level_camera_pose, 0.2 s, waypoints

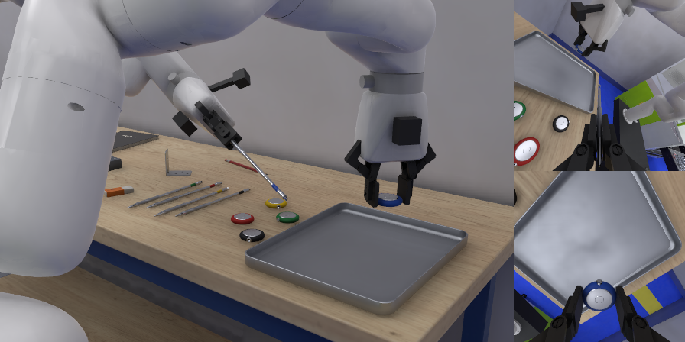R 200 261 792, 0 100 0, 98 0 21, 44. L -54 211 948, 51 35 -79, -46 -67 -59, 7. Camera 388, 0 28 96, 100 0 0
R550565448500600500598500521044 L487553487551535421454433441007

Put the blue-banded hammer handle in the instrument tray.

R550565448500600500598500521034 L496555482547534419441444442000
